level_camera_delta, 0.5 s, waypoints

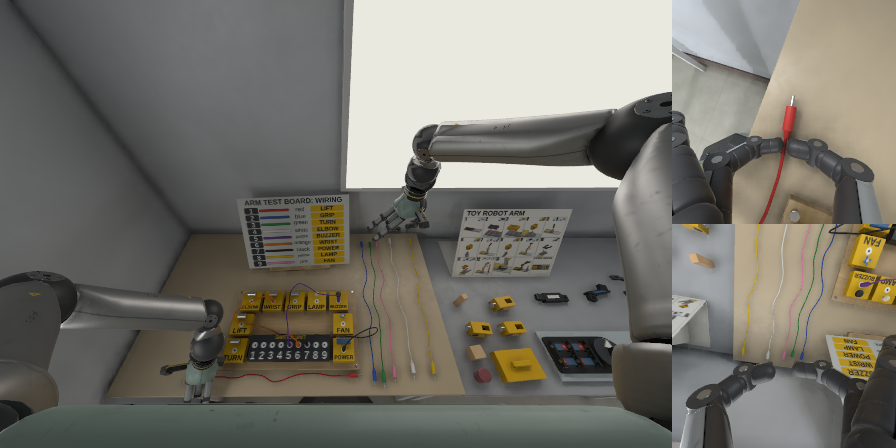R 214 555 462, 0 100 0, -97 0 -25, 16, tips 0 -18 129, 23 103 129, 0 16 130, -23 103 129. L -423 839 92, -41 88 -23, -27 12 95, 1, tips 0 11 128, 23 -103 129, 0 -8 131, -23 -103 129. Base. Head 0 49. Camera 843, 0 75 66, 100 0 0

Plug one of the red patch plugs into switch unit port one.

R500500500500500500501t500500500i500500500m500500500r500500500 L502482499500500500499t500488493i500506505m500520487r500506505 B500500500 E501500
